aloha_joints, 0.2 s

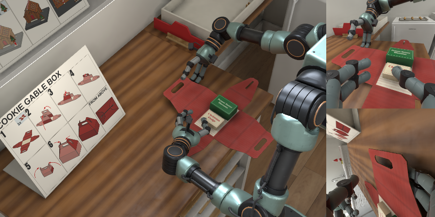R joints 39 -5 38 57 -81 80, 591 21 934, -2 87 -50, 1 -50 -87, 69, tips 0 -44 146, 12 42 146, -12 43 147. L joints -13 25 97 101 -64 -6, 435 163 970, 36 -89 -26, -93 -35 -10, 33, tips 0 26 145, 12 -23 146, -12 -23 146. Torso joints 833. Base. Camera -205 1026 2280, 44 -48 -76, -74 -67 0
[-0.219, 0.444, 1.691, 1.767, -1.119, -0.099, 0.26, 0.000, 0.026, 0.145, 0.012, -0.023, 0.146, -0.012, -0.023, 0.146, 0.675, -0.095, 0.667, 0.991, -1.410, 1.401, 0.55, 0.000, -0.044, 0.146, 0.012, 0.042, 0.146, -0.012, 0.043, 0.147, 0.833, 0.000, 0.000, 0.000]

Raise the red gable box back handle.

[-0.270, 0.452, 1.671, 1.880, -1.156, -0.362, 0.26, 0.000, 0.027, 0.145, 0.012, -0.026, 0.146, -0.012, -0.026, 0.146, 0.675, -0.095, 0.669, 0.991, -1.410, 1.402, 0.55, 0.000, -0.044, 0.146, 0.012, 0.043, 0.146, -0.012, 0.043, 0.147, 0.833, 0.000, 0.000, 0.000]
